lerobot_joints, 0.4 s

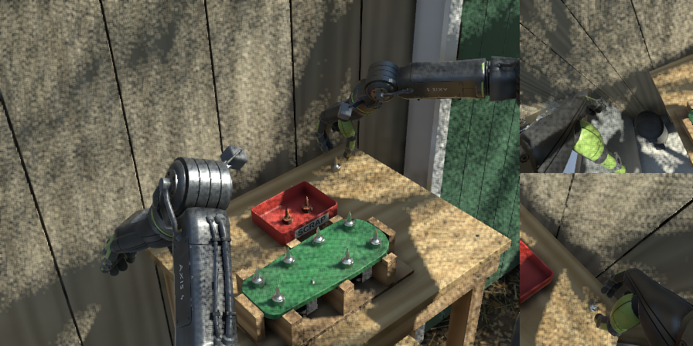R joints 104 60 -112 75 -99 50 -148, 600 -443 57, -1 0 -100, 98 -17 -1, 37, tips 15 20 124, 24 73 125, 6 73 125, -10 40 66, -21 40 59. L joints 91 39 -54 93 63 -102 42, 549 203 258, 0 0 -100, -100 0 0, 96, tips 15 12 123, 21 -106 124, 4 -106 125, -13 -107 122, -28 -104 102. Torso joints 348. Base. Camera 32 691 918, 46 -67 -59, -85 -53 -6
{"right_j1.pos": 103.8, "right_j2.pos": 59.7, "right_j3.pos": -112.5, "right_j4.pos": 75.4, "right_j5.pos": -99.4, "right_j6.pos": 49.5, "right_j7.pos": -148.4, "right_grip.pos": 39, "right_thumb_x.pos": 14.6, "right_thumb_y.pos": 20.3, "right_thumb_z.pos": 124.1, "right_index_x.pos": 23.9, "right_index_y.pos": 72.7, "right_index_z.pos": 125.3, "right_middle_x.pos": 6.2, "right_middle_y.pos": 72.7, "right_middle_z.pos": 125.1, "right_ring_x.pos": -9.7, "right_ring_y.pos": 40.0, "right_ring_z.pos": 65.8, "right_little_x.pos": -21.1, "right_little_y.pos": 39.6, "right_little_z.pos": 59.4, "left_j1.pos": 91.1, "left_j2.pos": 38.6, "left_j3.pos": -54.0, "left_j4.pos": 92.6, "left_j5.pos": 62.7, "left_j6.pos": -101.6, "left_j7.pos": 42.4, "left_grip.pos": 100, "left_thumb_x.pos": 15.0, "left_thumb_y.pos": 12.0, "left_thumb_z.pos": 123.1, "left_index_x.pos": 21.1, "left_index_y.pos": -105.6, "left_index_z.pos": 124.2, "left_middle_x.pos": 4.0, "left_middle_y.pos": -106.2, "left_middle_z.pos": 125.3, "left_ring_x.pos": -12.6, "left_ring_y.pos": -106.9, "left_ring_z.pos": 121.5, "left_little_x.pos": -28.2, "left_little_y.pos": -104.4, "left_little_z.pos": 102.2, "t1.pos": 348.0, "forward.pos": 0.0, "left.pos": 0.0, "turn_left.pos": 0.0}

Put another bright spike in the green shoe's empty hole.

{"right_j1.pos": 103.2, "right_j2.pos": 59.3, "right_j3.pos": -112.4, "right_j4.pos": 74.7, "right_j5.pos": -99.3, "right_j6.pos": 49.0, "right_j7.pos": -148.5, "right_grip.pos": 39, "right_thumb_x.pos": 14.6, "right_thumb_y.pos": 20.4, "right_thumb_z.pos": 124.1, "right_index_x.pos": 23.9, "right_index_y.pos": 73.0, "right_index_z.pos": 125.3, "right_middle_x.pos": 5.7, "right_middle_y.pos": 73.5, "right_middle_z.pos": 124.7, "right_ring_x.pos": -9.8, "right_ring_y.pos": 40.2, "right_ring_z.pos": 65.4, "right_little_x.pos": -20.8, "right_little_y.pos": 39.6, "right_little_z.pos": 59.5, "left_j1.pos": 91.1, "left_j2.pos": 38.6, "left_j3.pos": -54.1, "left_j4.pos": 92.6, "left_j5.pos": 62.7, "left_j6.pos": -101.6, "left_j7.pos": 42.4, "left_grip.pos": 100, "left_thumb_x.pos": 15.0, "left_thumb_y.pos": 12.0, "left_thumb_z.pos": 123.1, "left_index_x.pos": 21.1, "left_index_y.pos": -105.6, "left_index_z.pos": 124.2, "left_middle_x.pos": 4.0, "left_middle_y.pos": -106.2, "left_middle_z.pos": 125.3, "left_ring_x.pos": -12.6, "left_ring_y.pos": -106.9, "left_ring_z.pos": 121.5, "left_little_x.pos": -28.2, "left_little_y.pos": -104.3, "left_little_z.pos": 102.2, "t1.pos": 348.0, "forward.pos": -0.1, "left.pos": 0.0, "turn_left.pos": 0.0}
